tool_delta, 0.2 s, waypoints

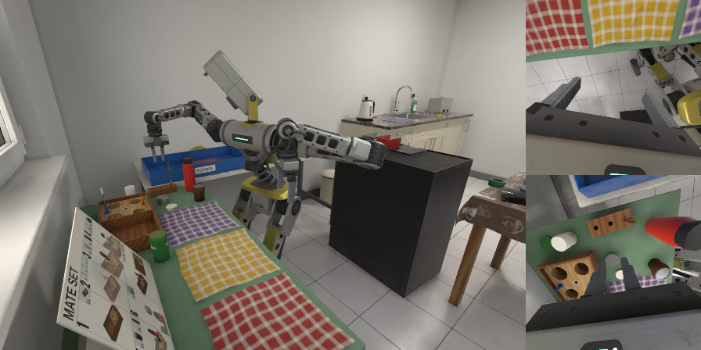R -534 379 1254, 0 100 0, 85 0 52, 28. L 72 350 776, 0 100 0, -21 0 98, 110. Base. Camera 592, 0 35 94, 100 1 0

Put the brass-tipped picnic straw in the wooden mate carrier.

R551545503500500500500 L499500500499500499500 B500500500
